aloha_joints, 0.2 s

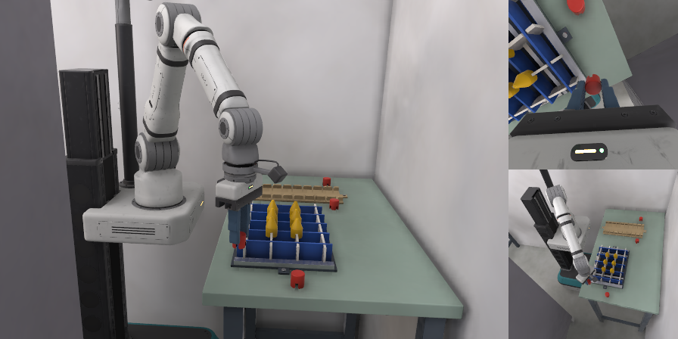R joints 56 24 104 0 52 -31, 349 -424 89, 0 0 -100, -41 -91 0, 27. Torso joints 437. Camera 423 -1237 458, -6 96 -27, 100 6 2
[0.972, 0.414, 1.811, -0.002, 0.911, -0.548, 0.24, 0.437]

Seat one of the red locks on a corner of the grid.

[0.911, 0.351, 1.907, -0.001, 0.888, -0.671, 0.00, 0.437]
